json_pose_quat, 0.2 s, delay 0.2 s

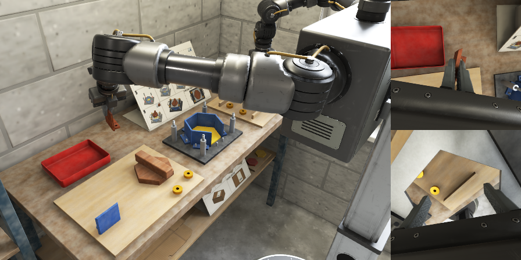R 531 -384 177, 0 0 -100, -45 -89 0, 100. L 719 304 207, 41 -11 -91, -26 -97 0, 6. Camera -144 808 786, 55 -62 -57, -74 -67 1
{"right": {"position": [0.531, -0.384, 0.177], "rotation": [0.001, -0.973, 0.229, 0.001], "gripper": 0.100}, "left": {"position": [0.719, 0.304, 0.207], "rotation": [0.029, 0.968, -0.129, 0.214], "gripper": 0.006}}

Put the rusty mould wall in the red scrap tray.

{"right": {"position": [0.530, -0.383, 0.184], "rotation": [0.001, -0.973, 0.229, 0.000], "gripper": 0.110}, "left": {"position": [0.764, 0.371, 0.156], "rotation": [0.001, 0.976, -0.006, 0.219], "gripper": 0.000}}
